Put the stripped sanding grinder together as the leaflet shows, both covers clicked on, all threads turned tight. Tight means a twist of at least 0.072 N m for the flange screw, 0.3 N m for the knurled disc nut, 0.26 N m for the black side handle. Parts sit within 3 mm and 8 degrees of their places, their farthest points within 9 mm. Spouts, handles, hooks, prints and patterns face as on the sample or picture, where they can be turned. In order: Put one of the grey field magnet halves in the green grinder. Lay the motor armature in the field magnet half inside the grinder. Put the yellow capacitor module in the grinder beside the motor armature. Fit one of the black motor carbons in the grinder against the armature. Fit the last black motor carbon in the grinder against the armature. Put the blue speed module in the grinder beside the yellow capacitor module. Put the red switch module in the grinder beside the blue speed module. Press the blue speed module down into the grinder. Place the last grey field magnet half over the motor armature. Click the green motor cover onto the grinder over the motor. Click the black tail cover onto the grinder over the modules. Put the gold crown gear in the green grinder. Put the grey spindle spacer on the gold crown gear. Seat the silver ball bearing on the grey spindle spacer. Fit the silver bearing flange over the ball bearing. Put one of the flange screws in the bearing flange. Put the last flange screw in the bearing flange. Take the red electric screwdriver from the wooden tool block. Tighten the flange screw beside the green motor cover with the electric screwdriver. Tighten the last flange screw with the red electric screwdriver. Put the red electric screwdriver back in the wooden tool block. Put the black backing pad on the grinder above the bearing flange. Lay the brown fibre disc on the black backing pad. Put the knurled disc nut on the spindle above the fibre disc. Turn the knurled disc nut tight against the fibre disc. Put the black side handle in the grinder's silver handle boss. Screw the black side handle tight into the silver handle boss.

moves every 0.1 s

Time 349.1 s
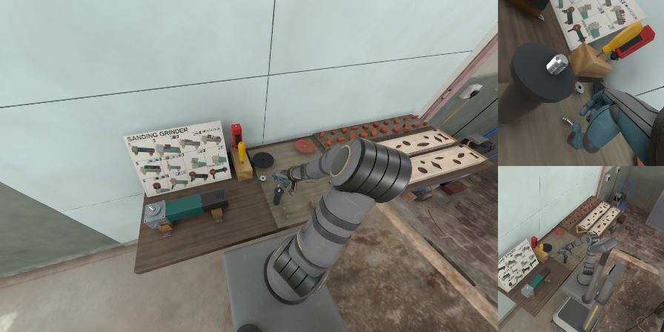C549 R536660363507599508428500569008t515525590i515555592m506536562e547552295

R500507501498481501500
R500507501498486501500
R500505501499491500500
hold
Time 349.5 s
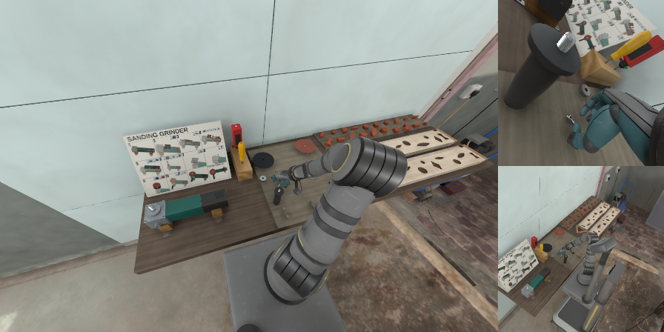C549 R536662364505600507418500558008t515525590i515555592m506536562e550554299

hold
R500500500
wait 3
R496504495500497500500
R493508491500495500500
